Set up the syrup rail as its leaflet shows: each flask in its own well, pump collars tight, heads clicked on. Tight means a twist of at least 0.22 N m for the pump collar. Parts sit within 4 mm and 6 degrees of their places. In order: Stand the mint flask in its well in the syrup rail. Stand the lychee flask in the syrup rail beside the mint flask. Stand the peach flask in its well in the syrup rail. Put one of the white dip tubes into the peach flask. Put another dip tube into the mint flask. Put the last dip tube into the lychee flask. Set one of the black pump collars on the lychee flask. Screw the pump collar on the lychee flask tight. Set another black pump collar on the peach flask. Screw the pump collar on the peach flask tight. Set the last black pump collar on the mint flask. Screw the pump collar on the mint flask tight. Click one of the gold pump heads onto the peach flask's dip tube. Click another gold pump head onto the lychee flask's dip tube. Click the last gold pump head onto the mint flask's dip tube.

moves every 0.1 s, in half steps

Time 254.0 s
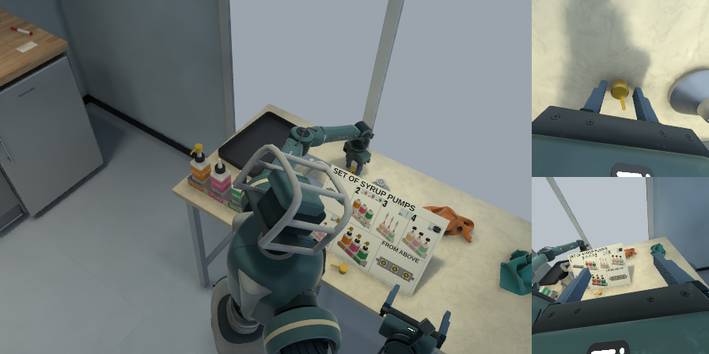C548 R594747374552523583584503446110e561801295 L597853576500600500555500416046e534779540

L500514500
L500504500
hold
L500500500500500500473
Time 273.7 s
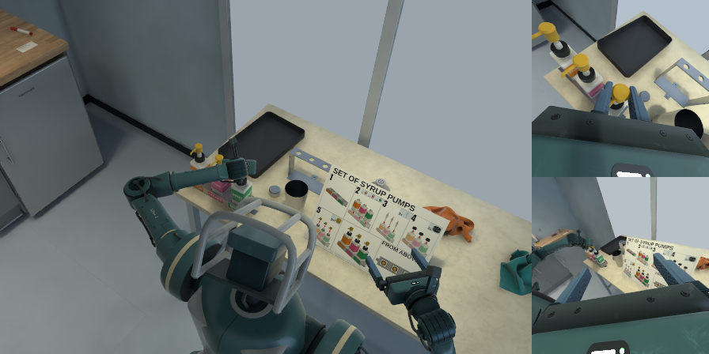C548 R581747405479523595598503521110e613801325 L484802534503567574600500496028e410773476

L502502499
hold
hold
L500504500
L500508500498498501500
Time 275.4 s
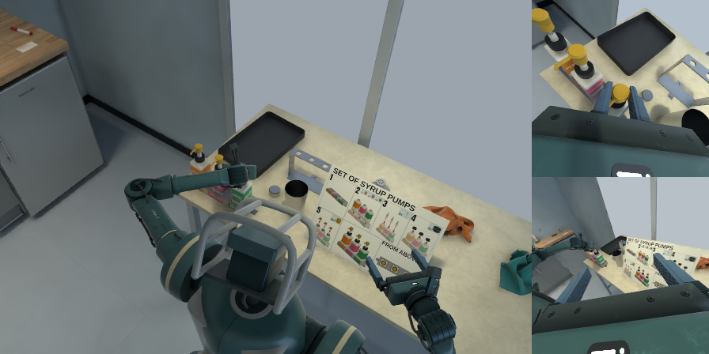C548 R581747404479523595598503521110e613801325 L484807534502567575600500497028e410775476

L500528500496500502500
L500532500
L500538500
L500504504498500501500
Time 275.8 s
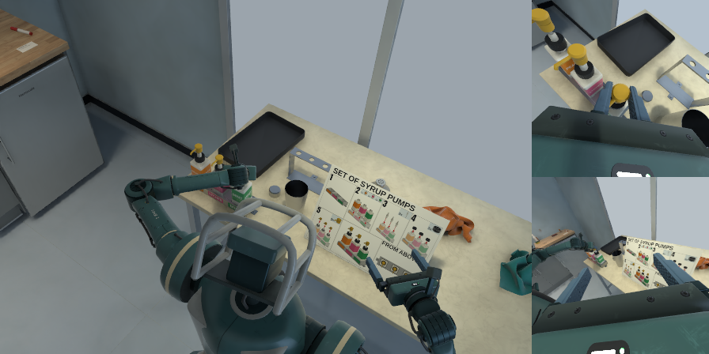C548 R581747404479522595598503521110e613801325 L484808534502566575600500497028e410775476

L501504502496500502500
hold
L499504498
hold
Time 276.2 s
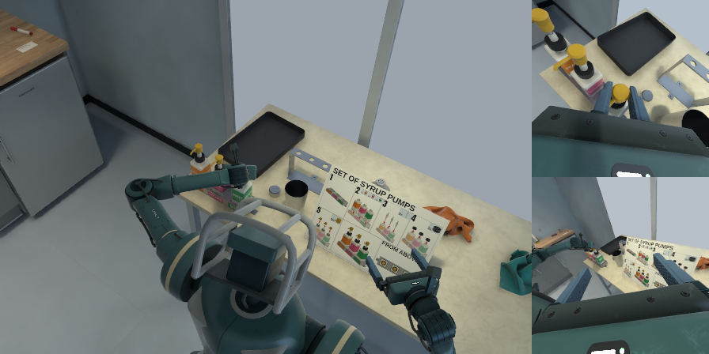C548 R581747405479523595598503521110e613801325 L484808535502567575600501497028e410775476

L500504500498500501500
hold
L500496500496500502500
L499488498
L500486500
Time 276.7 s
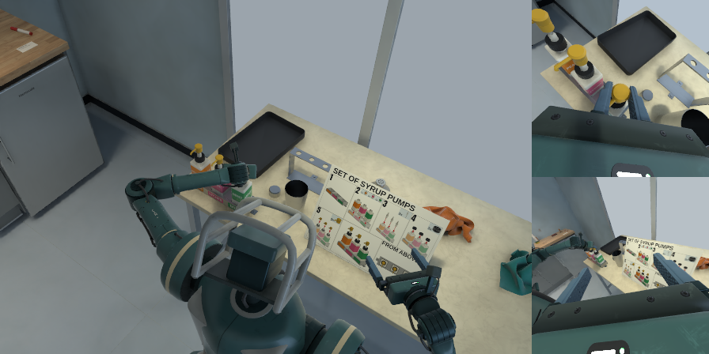C548 R581747405479523595598503521110e613801325 L484807535502568574600501497028e410775476

hold
hold
hold
L499506498501500502500
L499510498503500501515
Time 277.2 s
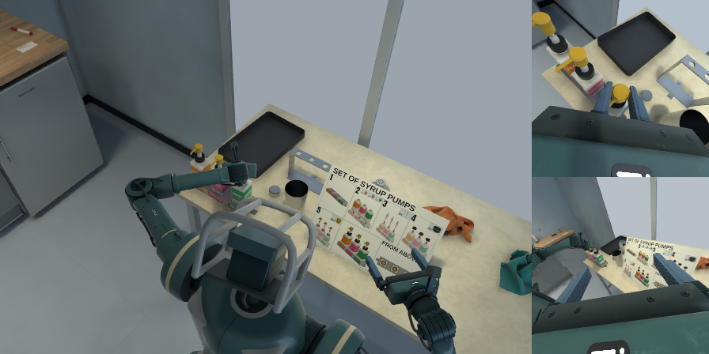C548 R581747405479523595598503521110e613801325 L484806535502567574600501497028e411775476

L499510498
hold
hold
L500496500
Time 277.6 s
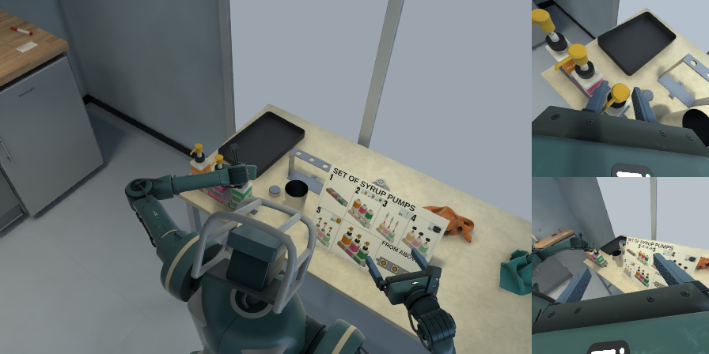C548 R581747405479523595598503521110e613801325 L484807534501567574600501497043e410775476

L500476500
L500450500
L500424489
L496410476
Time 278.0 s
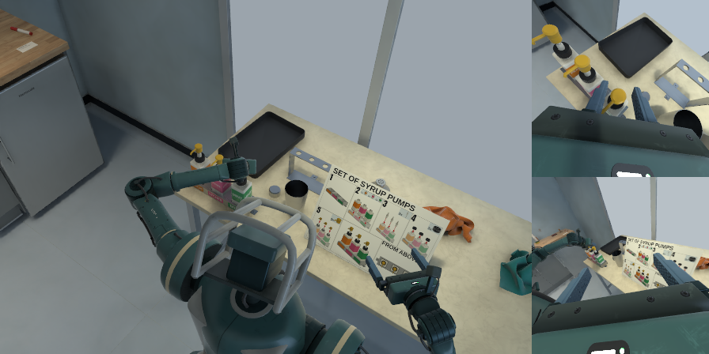C548 R581747405479523595598503521110e613801325 L484800534501567574600501497043e411773476

L491404460
L486406449
L486418445
L489430450
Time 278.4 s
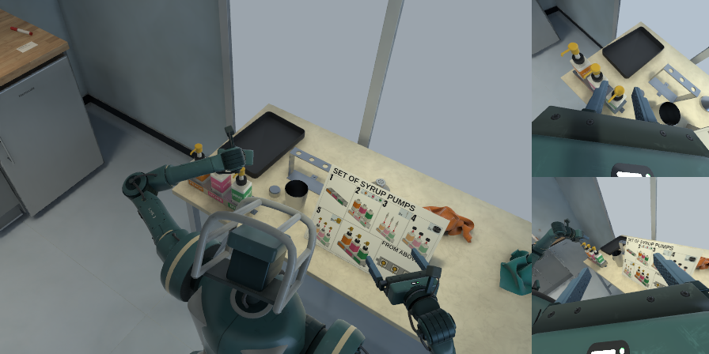C548 R581747405479523595598503521110e613801325 L481778523502567575600501497043e410768476

L491448465
L494464476e503486501
L497482488e500488500
hold
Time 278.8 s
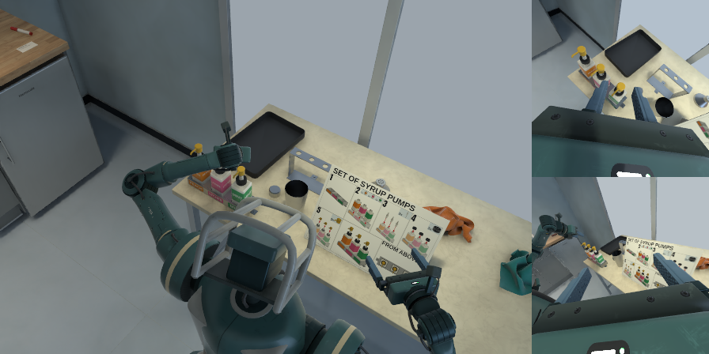C548 R581747405479523595598503521110e613801325 L480770518501567575600501497043e411765477

hold
L500502500
hold
hold
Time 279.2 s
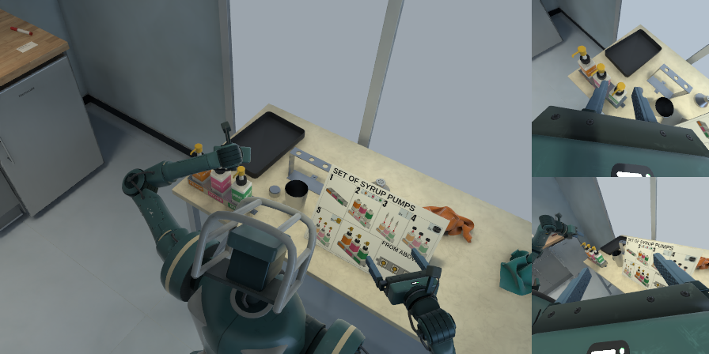C548 R581747405479523595598503521110e613801325 L480770517501567575600501497043e411765477

hold
hold
hold
hold
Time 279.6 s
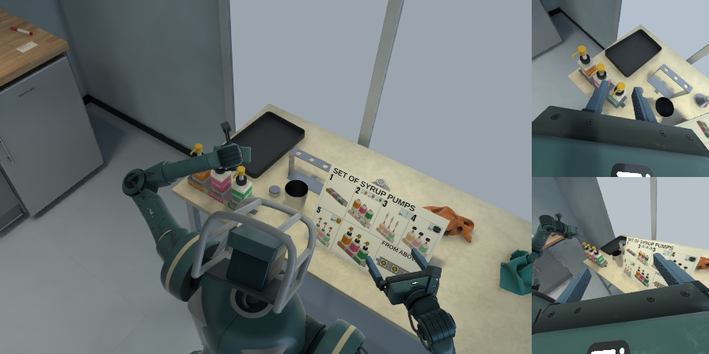C548 R581747405479523595598503521110e613801325 L480770517501567575600501497043e411765477

done
